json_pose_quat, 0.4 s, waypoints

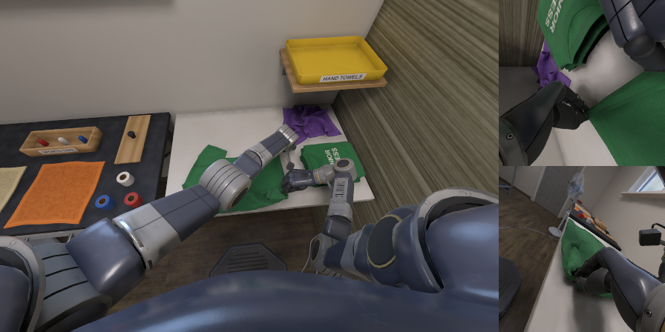R 367 -195 828, 0 35 -94, 17 92 35, 0, tips 16 42 124, 22 53 126, 4 50 125, -13 50 122, -28 52 110. L 568 -194 844, 40 40 -83, -26 91 32, 0, tips 16 -39 125, 22 -53 126, 5 -51 126, -13 -51 122, -28 -52 110. Base. Head -6 60. Camera 100 -9 1536, 49 -5 -87, -11 -99 0
{"right": {"position": [0.367, -0.195, 0.828], "rotation": [0.015, -0.085, -0.980, -0.179], "gripper": 0.000, "thumb": [0.016, 0.042, 0.124], "index": [0.022, 0.053, 0.126], "middle": [0.004, 0.050, 0.125], "ring": [-0.013, 0.050, 0.122], "little": [-0.028, 0.052, 0.110]}, "left": {"position": [0.568, -0.194, 0.844], "rotation": [0.226, -0.090, 0.952, 0.188], "gripper": 0.000, "thumb": [0.016, -0.039, 0.125], "index": [0.022, -0.053, 0.126], "middle": [0.005, -0.051, 0.126], "ring": [-0.013, -0.051, 0.122], "little": [-0.028, -0.052, 0.110]}, "base": [0.000, 0.000, 0.000], "head": [-0.106, 1.048]}

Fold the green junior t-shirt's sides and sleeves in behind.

{"right": {"position": [0.366, -0.202, 0.830], "rotation": [0.009, -0.085, -0.988, -0.127], "gripper": 0.038, "thumb": [0.015, 0.021, 0.125], "index": [0.020, 0.075, 0.124], "middle": [0.004, 0.075, 0.125], "ring": [-0.013, 0.071, 0.122], "little": [-0.028, 0.073, 0.110]}, "left": {"position": [0.565, -0.198, 0.846], "gripper": 0.035, "thumb": [0.015, -0.022, 0.124], "index": [0.021, -0.072, 0.125], "middle": [0.003, -0.072, 0.125], "ring": [-0.013, -0.070, 0.121], "little": [-0.027, -0.072, 0.109]}}
